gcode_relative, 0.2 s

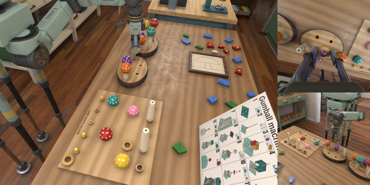R 639 242 177, 5 1 -100, 20 -98 0, 40. Base. Camera 759 -581 689, -7 70 -71, 99 15 5

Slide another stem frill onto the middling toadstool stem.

G91 G1 X-14.9 Y45.8 Z6.0 A0.5 B-2.4 C4.4 S32.5
